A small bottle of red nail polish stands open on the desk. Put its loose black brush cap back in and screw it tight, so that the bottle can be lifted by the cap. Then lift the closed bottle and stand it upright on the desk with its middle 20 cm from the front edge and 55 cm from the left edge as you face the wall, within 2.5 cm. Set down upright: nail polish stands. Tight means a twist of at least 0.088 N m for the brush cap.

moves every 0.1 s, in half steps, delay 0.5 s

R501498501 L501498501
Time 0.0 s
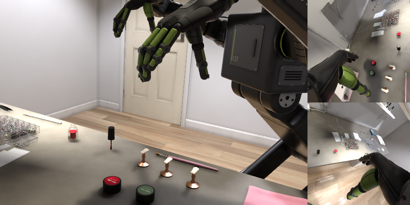C515 R484502465500600501405500470096t515488623i521606624m504606625r487607622l472604602e497473548 L508516372500600500596500529096t515512623i521394624m504394625r487393622l472396602e589512357

hold
Li501500500r500511501l500502501
R501498504 L501496504i502500500m501500500r500542494l502524507
Li502500500m502500500r502563467l506554496
Lr503549448l507560468
Lr502521458l504536455
L501498501l501509466
Ll500499488
Lr500499495l501500495
Lr500499496l501500497
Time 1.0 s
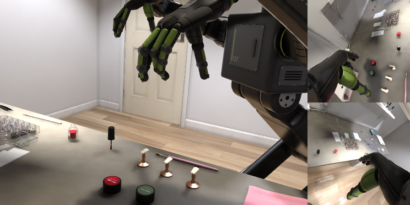C515 R483502466500600501405500470096t515488623i521606624m504606625r487607622l472604602e497473548 L508515372500600501596500529096t515512623i523395624m505394625r488440612l475426609e589512357

Ri501500500r500489501l500498501 Ll500499497
Ri502500500m501500500r500458494l502476507
Rm502500500r502437467l506446496
Rm502500500r503451448l507440468
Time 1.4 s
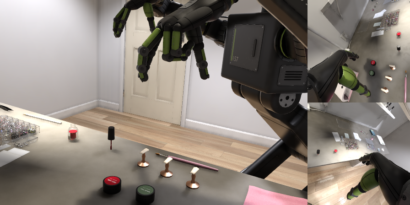C515 R484502466500600501405500470096t515488623i521606624m504606625r487607622l472604602e497473548 L508516372500600501596500529096t515512623i523394624m506394625r490461570l478461563e589512357

Ri501500500l505464455
Rl501491466
Rl500501485
Rt500501500i500499500m500499500r500501495l500501494 Lt500499500i500501500m500501500
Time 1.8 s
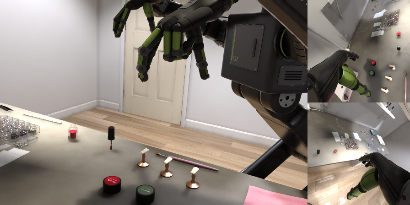C515 R484502466500600501405500470096t515488623i522605624m504606625r487588622l472596606e497473548 L508516372500600501596500529096t515512623i523394624m506394625r490460566l478461560e589512357

R496506498494502500500t500512501i500485501m500488500 L495502510t500488501i500515501m500512500
R489522491487506501500i500485501 L487508518
R479540484482510501500t500514501i500488500m500488500 L477516530500502500500t500487501i501512500m500512500
R472552477474514502500t500512500i500489500m500488500 L468522542t500489500i501511500m500512500
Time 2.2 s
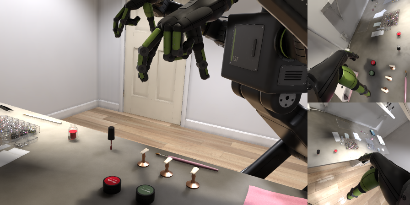C515 R484502466500600501405500470096t515488623i524605624m506606625r490539571l479538565e497473548 L508516372500600501596500529096t515512623i523394624m506394625r490460566l478461560e589512357

R467560474469518502500t500513500i500488500m500488500 L463528546499502501500t500488500i500512500m500512500
R467562471469518502500t500511500i500495500m500488500 L462528547499502501500t500488500i500512500m500512500
R468562472469516502500t500504500i500495500m500495500 L463528549500502500500t500489500i500507500m500512500
R468562472469516502500t500503500m500495500 L465526547500502500500t500490500i500505500m500505500
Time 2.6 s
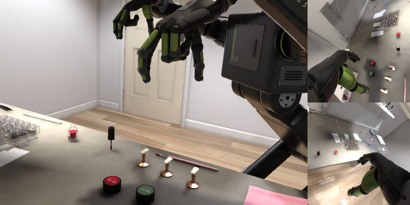C515 R482505464499600496404498472082t515498624i524592626m506597625r490540566l479539560e497475548 L507517374500600501596500529082t515502624i523407625m506404625r490460566l478461560e588513357

R468562472469518502500i500498500m500498500 L463528546499502501500t500498500i500504500m500505500
R467564471467518503500t501511499i500495500m500493499r500500498l500500498 L462528547499504501500t500497500
R467564471467516503500t500504500i500497500m500497500r500500499l501500500 L463528546t500498499m500503499
R468564472469516502500t500499500i500501500m500501500r500500501l500500501 L463528546500502500500t501489498i499505499m500505498r500500498l501500498
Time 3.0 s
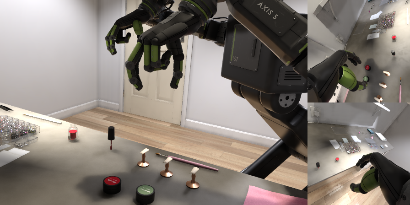C515 R475517457497597476401493484053t515513624i524580625m506582625r490540566l479539559e494486549 L499523382500600500596500527053t515488624i524422625m506418625r490460566l478461560e580517360

R470564471470518503500r500500501l500500501 L465528547t500497500i500502500m500502500r500500499l501500500
R468564469470518503500i500502500 L463528546499502501500t500502501i500499500m501499501r500500501
R471558472472516502500 L469528540
R475548477474514502500 L475526532500502500500m500499500
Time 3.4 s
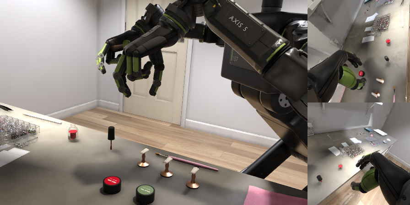C515 R467531449492589455401490499044t515517624i524577626m506576625r490540566l479539559e493499549 L491529392500600500597500526039t515481625i524427625m506426625r490460566l478461560e571520364

R481542477477512502500e499504476 L479526528500502500500
R488540476480510502500e485432461 L482524525
R488534478482508501500e483384439 L487524521
R485532487483510500500e495374419 L488524517e493508510
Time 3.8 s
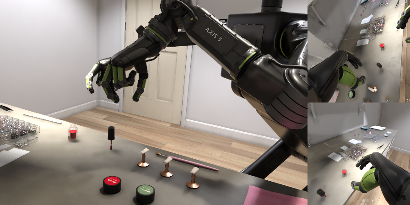C515 R460544442484577438401490514045t515517624i524577626m506577625r490540566l479539559e493513546 L483536402500600500597500524032t515476624i524430625m506429625r490460565l479461559e563524370

R485528493487510498500e510394408 L491522514500502500500
R485520495489508500500e519422410 L491516511
R487512501e517454437 L495512510
hold
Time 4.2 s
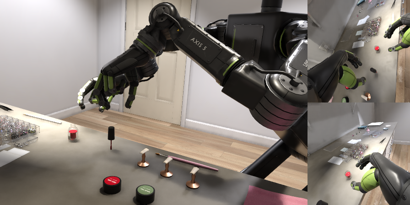C515 R455554435477565427403492523046t515517624i524577626m506577625r490540566l479539559e493513540 L477542408500600500597500523035t515478625i524428625m506428625r490460566l479461560e559527374

R500498503500502500500
R503498503
hold
hold
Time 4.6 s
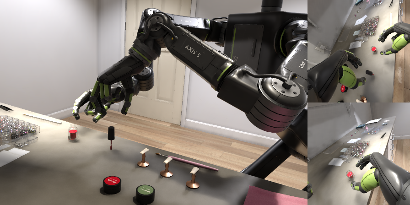C515 R451561432473556422405495530046t515517624i524577626m506577625r490540566l479539559e494491522 L475547410500600500597500523035t515478625i524428625m506428625r490460566l479461560e557529376

hold
L501496501
R503496503 L503494503
hold
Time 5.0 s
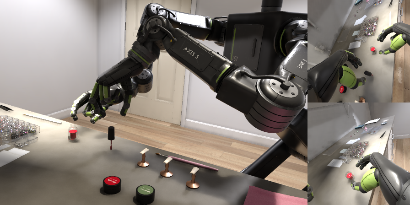C515 R450561432471555422405495531046t515517624i524577626m506577625r490540566l479539559e495489519 L474548411500600500597500523035t515478625i524428625m506428625r490460566l479461560e557529376

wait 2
R495506489e499522493 L498512504
R488516476e499538487 L494526506
R485524467e501550480 L494536506
R484522466e502552482 L497536503
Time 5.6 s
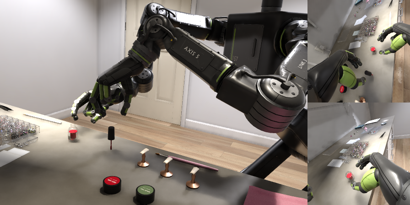C515 R451561433471555422405495531046t515517624i524577626m506577625r490540566l479539559e495489519 L475547411500600500597500523035t515478625i524428625m506428625r490460566l479461560e557529376

R490518469e503544480 L500532503
R494510479e506530486 L503522503
R497504491e503520492 L503510503
R499498499 L501500501499500501500
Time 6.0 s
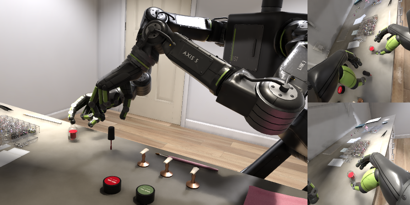C515 R449563429471556422405495531046t515517624i524577626m506577625r490540566l479539559e495492518 L474551412500600500597500523035t515478625i524428625m506428625r490460566l479461560e557530377

hold
hold
Rt500505500i500495500m500495500 Lt500494500i500504500m500504500
hold
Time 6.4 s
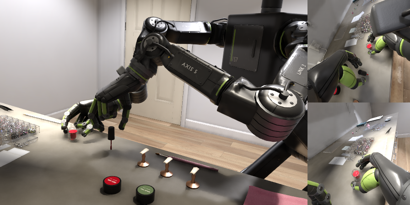C515 R446567422472556422405495531046t515517624i524577626m506577625r490540566l479539559e496501514 L474558412500600500597500523035t515478625i524428625m506428625r490460566l479461560e559533377

Rt500505500i500495500m500495500 Lt500494500i500504500m500504500
Rt500504500i500495500m500495500 Lt500495500i500504500m500504500
Rt500504500i500495500m500495500 Lt500495500i500504500m500504500
Rt500504500i500494500m500495500 Lt500495500i500504500m500504500
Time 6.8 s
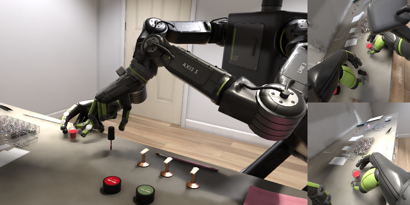C515 R446567422472556422405495531045t515517624i524577626m506577625r490540566l479539559e496502514 L473558412500600500597500523035t515478625i524428625m506428625r490460566l479461560e559533377

Rt500504500i500494500m500495500 Lt499495500i500504500m500504500
Rt500504500i500494500m500495500 Lt499495500i500505500m500504500
Rt500501500i500499500m500495500 Lt500495500i500505500m500504500
Rt500499500m500495500 Lt500499500i500505500m501500500
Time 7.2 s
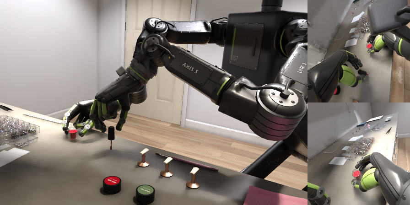C515 R446567422471555422405495531032t515523624i524570626m506570625r490540566l479539559e496502514 L473558412500600500597500523021t515470625i524434625m506434625r490460566l479461560e559533377

Rt500503499i500496499m500499499 Li500505500m500499500
Rt500510498i499493499m500498499r500500498l500500499 Lt500494498i500501499m500502499
Rt501515496i499492498m500496498r500500497l501500497 Lt501488496i499502498m500505498r500500498l500500498
Rm500495498r500500497 Lr500500497
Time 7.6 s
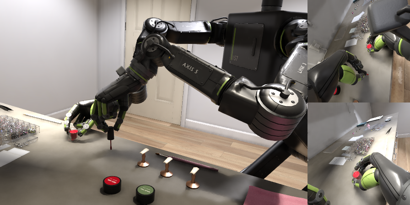C515 R446567422471555422405495531023t515526625i524564626m506564625r490540566l479539559e496502514 L473558412500600500597500523011t515465625i524440625m506438625r490460566l479461560e559533377

Rt501514497i499492498m500494498r500500497l501501497 Li499504499m500505498r500500497l501500497
R501502501i499492497m500494497r500500497 Lt501490497i499505499m499506498r500500497
R501504501r500500497l500500498 Lr500500497l501500498
R501504501501500499500t501514496i498491497r500500497l500500498 Lt501489497i499505498r500500497l500500498
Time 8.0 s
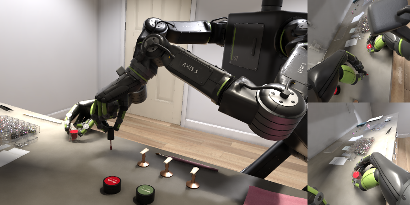C515 R446567422471555422405495531021t515526624i524563626m506563625r490540565l478539559e496502514 L473558412500600500597500523009t515464625i524442625m506438625r490460566l479461560e559533377

Rt501515496m499493498l500500498 Li499505498r500500497l500500498
Rr500501497l500501498 Lr500500497l500500498
Rl500501498 Lm500506497r500499497l500499498
L501494501t501488496i499506498m500507497l500499498
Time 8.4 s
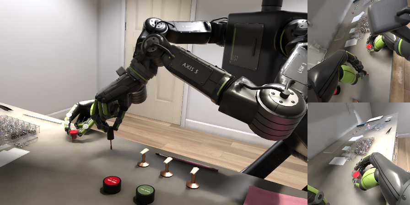C515 R446567422471555422405495531020t515527624i525563626m507562625r490540561l479540555e496502514 L474558412500600500597500523008t515463624i524441625m506439625r490460562l479461556e559533377

R501498501m500493497r499501499l500501499e498508504 L501484501500494500500l500499498
R504492502e497508508 L500470503500484500500r500499499
R510490502e497506508 L500456503500476500500t501487495l500499499
R520488501r500502499 L500442503499470501500r499499499
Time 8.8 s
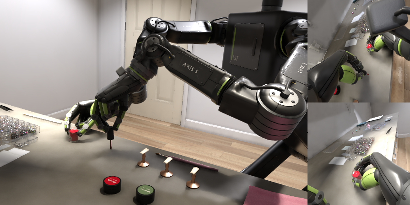C515 R446567422472556422405495531020t516528624i524563626m506562625r490540558l479540553e496502513 L474558412500600500597500523007t515463625i524442625m506439625r490460559l479460554e559533377

R531492501 L498444504499466501500r499499499
R535494500 L493448507500466500500t501486495i499506498m500507497r500498499
R535496500 L481464515500468500500
R534496498 L470478523497468500500
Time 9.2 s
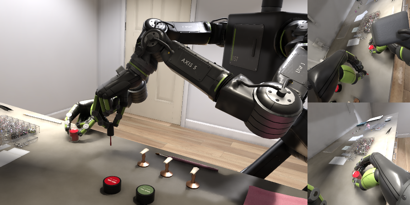C515 R447567422472556422405495531020t515528624i524563626m506562625r490541557l478542551e496502514 L473554412500600500595500530007t515463624i524442625m506439625r490459557l478459551e557532378

R527498499 L460492530497466500500
R521498499e502498493 L455498531500468500500
R513502502e503494489 L458498529499472501500e459480553
R507506502e503496489 L467500523499476501500e468472542
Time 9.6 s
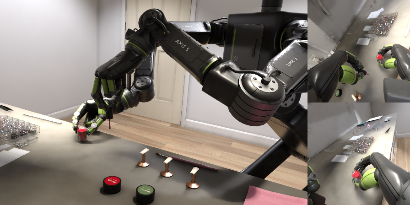C515 R453566422472556422405495531020t515528624i524563626m506562625r490543556l478542551e496502515 L472543412499600501585500552007t515462624i524442625m506439625r490457556l478458551e550528382

R503506500e503500489 L475496518499482501500e477472530
R501508501e503502492 L484500512500486500500e484478521
R501504501e502502496 L493498507
Re500502494
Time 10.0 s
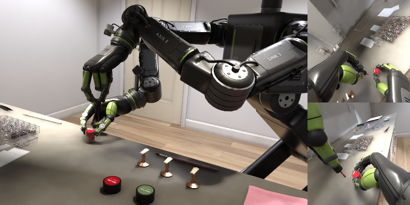C515 R458566421472556422405495531020t515528624i524563626m506562625r490543556l478542551e496501514 L463542418501600501570499571007t515462624i524442625m506439625r490457556l478458551e540524394

hold
hold
L501508504496500501500
L504520507493500501500e500498500
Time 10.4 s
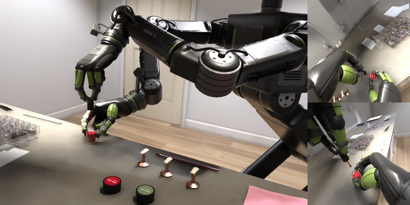C515 R458567421472556422405495531020t516528624i524563626m506562625r490543556l478542551e496500512 L458542422501600500560500580007t515462624i524442625m506439625r490457556l478458551e534519401

L511528506495500513500e513510479
L518528502502498526500e529530461
L520534501506498533500
L517532500506500530500
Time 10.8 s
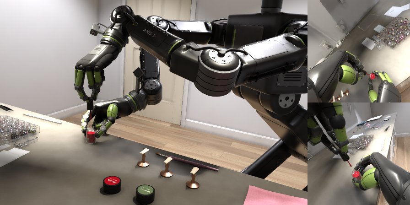C515 R458567421471556422405495531020t516528624i524563626m506562625r490543556l478542551e497500512 L458542422500600500560500580007t515462624i524442625m506439625r490457556l478458551e534519401

L510526502505502517500
L503516500504504504500
L499506501
hold
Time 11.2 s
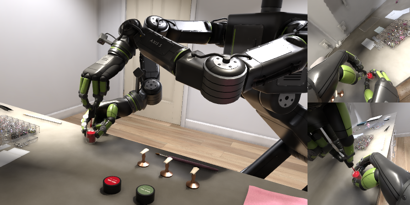C515 R458567421471556422405495531020t516528624i524563626m506562625r490543556l478542551e497500512 L460549423488599498559509580007t515462624i524442625m506439625r490457556l478458551e537522397

hold
hold
hold
L501498501503486500500
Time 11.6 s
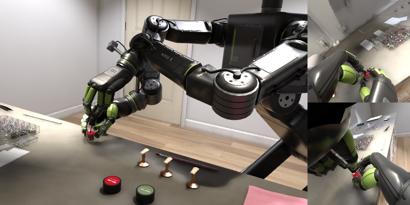C515 R458567421471556422405495531020t516528624i524563626m506562625r490543556l478542551e497500512 L461554422477597501559513580007t515462624i524442625m506439625r490457556l478458551e542529392

L500498503508464500500
L497498503511450500500
L497498503511446500500e470490547
L497498503511446500500e469472540
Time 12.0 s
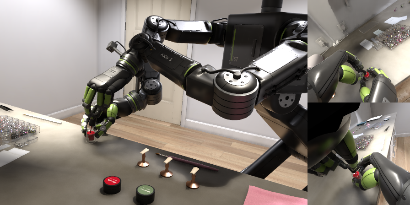C515 R458567421471556422405495531020t516528624i524563626m506562625r490543556l478542551e497500512 L461554422477597502559512580007t515462624i524442625m506439625r490457556l478458551e542529392

L499498501511444500500e469464537
L497498500513444502500e471458533
L497498500514446500500e472448529
L496496498509460495500e477444528
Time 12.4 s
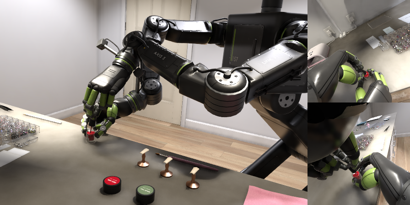C515 R458567421471556422405495531020t516528624i524563626m506562625r490543556l478542551e497500512 L460554423477597502535506593007t515462624i524442625m506439625r490457556l478458551e539529398

L496496498503482486500e482454528
L493496498501496480500
L493498498498500477500t501487496i498507498m500508497e480470549
L494500500498500477500
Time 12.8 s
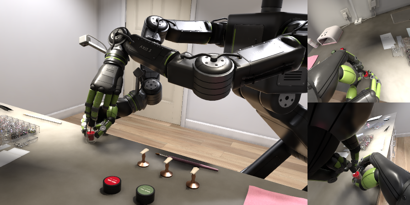C515 R458567421471556422405495531020t516528624i524563626m506562625r490543556l478542551e497500512 L460554423477597501495497600007t515462624i524442625m506439625r490457556l478458551e533522406

L496500501498500483500e486474549
L499500501499500490500
hold
L501498499
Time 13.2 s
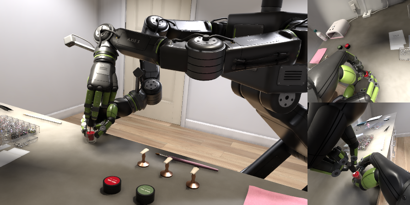C515 R458567421471556422405495531020t516528624i524563626m506562625r490543556l478542551e497500512 L459555423488599501481497598007t515462624i524442625m506439625r490457556l478458551e528513412

hold
hold
hold
hold
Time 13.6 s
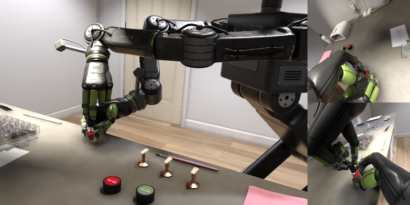C515 R458567421471556422405495531020t516528624i524563626m506562625r490543556l478542551e497500512 L458555423500600500481500598007t515463625i524443625m507439625r490457556l478458551e525507422

hold
hold
L501498501500532500500t502484495m499508497e507492455
L501500501499562499500t502483494i499507497
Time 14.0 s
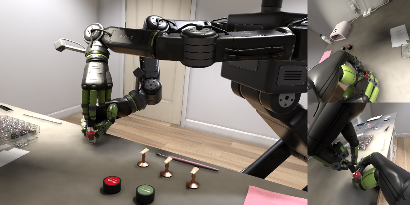C515 R458567421471556422405495531020t516528624i524563626m506562625r490543556l478542551e497500512 L458555423500600500481500598007t515463625i524443625m507439625r490457556l478458551e525507422

L506502497500578497500m499509496
L504504499500590497500
L503504500500598497500
L503504503500602497500
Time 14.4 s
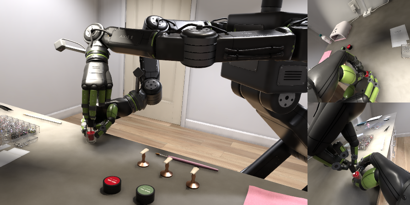C515 R458567421471556422405495531020t516528624i524563626m506562625r490543556l478542551e497500512 L458555423500600500484500599007t515463625i524443625m507439625r490457556l478458551e525507422

L504506502502602496500
L503506500503602497500
L503506500501600499500t499484494i498508497e545502440
L503506500501596499500
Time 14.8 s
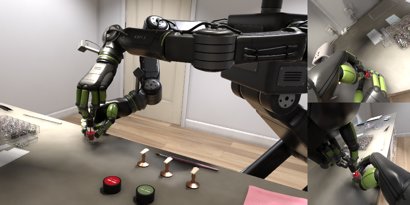C515 R458567421471556422405495531020t516528624i524563626m506562625r490543556l478542551e497500512 L458555423500600499544501590006t516462624i524442625m506440625r490457556l478458551e531507403

L501508499501592499500
L500508497501588499500
L499506499500582500500
L499506499501580499500
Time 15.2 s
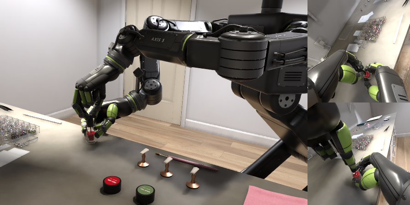C515 R458567421471556422405495531020t516528624i524563626m506562625r490543556l478542551e497500512 L458554423500600500594500535006t517462624i524442625m505440624r490457556l478458551e541508386

L499502501501580499500
L500502503501582499500
L500502503501584499500
L498502504499584499500t498484494
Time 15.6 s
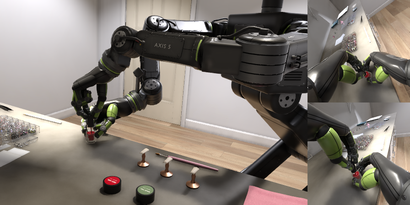C515 R458567421471556422405495531020t516528624i524563626m506562625r490543556l478542551e497500512 L458555423501600499595499468006t516462624i524442625m505440624r490457556l478458551e547508378

L500500506499562499500
hold
L501500504501506499500
hold
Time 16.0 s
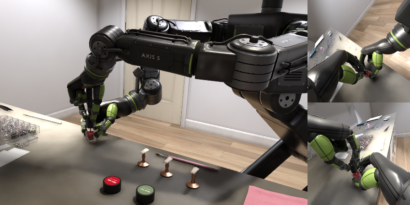C515 R458567421471556422405495531020t516528624i524563626m506562625r490543556l478542551e497500512 L458555422500600500561500420006t516462624i524443625m505440624r490457556l478458551e544512382

hold
Rt498515496
Lt498486495i498506498m500507497
Lt499493498i499503499m500503499
